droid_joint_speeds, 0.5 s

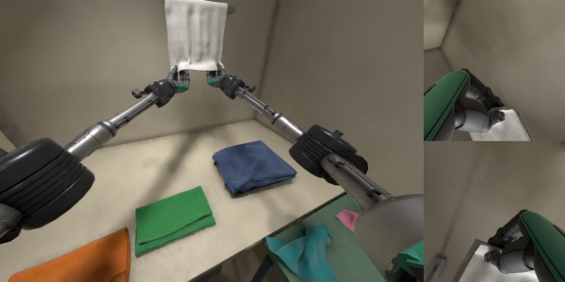R joints 84 29 -58 55 9 -20 -116, 826 -272 1290, 76 -5 65, 65 15 -75, 0, tips 15 39 125, 22 50 126, 5 50 125, -13 47 122, -28 48 110. L joints 92 -6 -69 30 13 -7 -115, 807 -82 1280, 71 -28 65, -52 41 75, 0, tips 16 -38 125, 22 -50 126, 2 -47 125, -13 -48 121, -28 -49 110. Torso joints 287. Base. Head -17 29. Camera 124 -27 1362, 80 -26 -55, -29 -96 2

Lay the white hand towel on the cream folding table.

[0.28, 0.24, -0.29, 0.31, 0.74, -0.20, -0.28, 1.00, 0.000, 0.000, 0.000, 0.000, 0.000, 0.000, 0.000, 0.000, 0.000, 0.000, 0.000, 0.000, 0.000, 0.000, 0.000, 0.33, 0.32, -0.53, 0.58, 0.50, -0.40, 0.26, 1.00, 0.000, 0.000, 0.000, 0.000, 0.000, 0.000, 0.000, 0.000, 0.000, 0.000, 0.000, 0.000, 0.000, 0.000, 0.000, 0.001, 0.000, 0.000, 0.000, 0.00, 0.00]
